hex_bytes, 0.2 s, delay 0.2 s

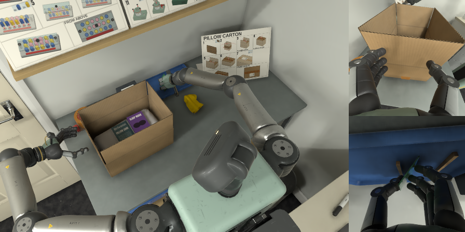R -49 1222 1059, -35 76 55, -85 -1 -53, 5, tips 0 -12 145, 23 25 147, 0 10 146, -23 6 146. L -404 1033 559, 74 37 56, 60 -1 -80, 89, tips 0 54 145, 23 -53 147, 0 -53 146, -23 -53 147. Camera 1258, 0 83 56, 100 -1 0

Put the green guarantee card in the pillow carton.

800800800800800800FFF8008197F48007F17FD8007D37E68007EC7F38018047FD800800800495800800800800800800800800800800800800
